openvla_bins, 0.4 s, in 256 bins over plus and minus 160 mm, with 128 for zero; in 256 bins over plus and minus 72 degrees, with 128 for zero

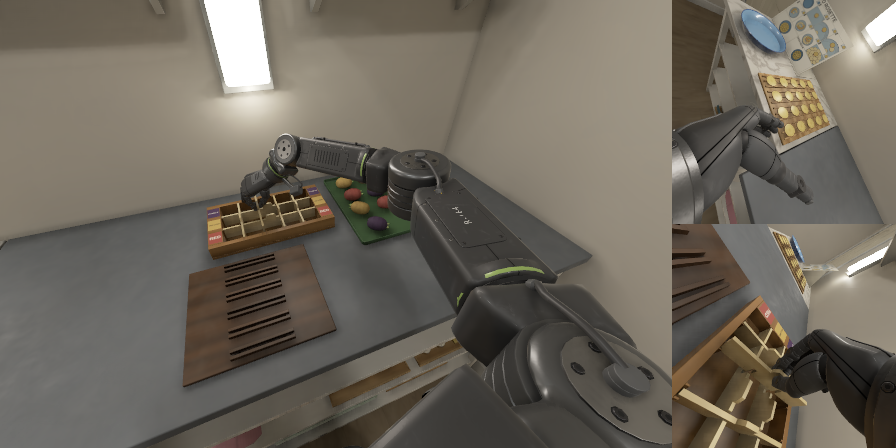R -214 -51 687, -18 51 84, -95 13 -28, 1, tips 12 32 104, 20 44 106, 5 46 105, -9 36 47, -18 35 43. L -708 290 127, 19 -44 87, 87 -34 -36, 81, tips 13 10 103, 18 -89 104, 3 -90 105, -11 -90 102, -24 -88 86. Base. Head -33 42. Camera 1358, 0 -74 -67

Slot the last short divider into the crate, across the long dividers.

128 130 132 123 129 127 0 128 128 128 128 128 128 128 128 128 128 128 128 128 128 128 128 128 128 128 128 128 255 128 128 128 128 128 128 128 128 128 128 128 128 128 128 128 128 128 128 128 128
